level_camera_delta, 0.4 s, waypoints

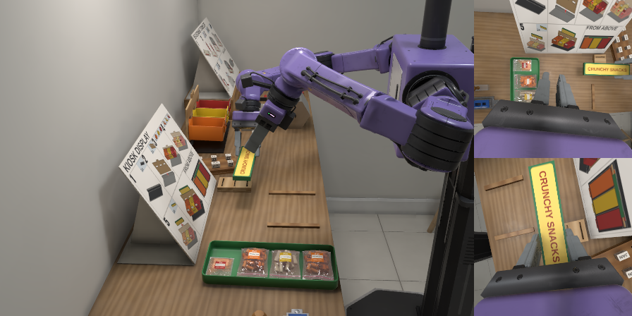R 13 609 1306, -7 87 -49, -99 0 13, 49. L 24 452 1015, -48 87 14, 27 0 96, 18. Base. Camera 725, -1 43 90, 100 3 0

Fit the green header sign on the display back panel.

R500500502500500500490 L499500503500500500500 B530497386
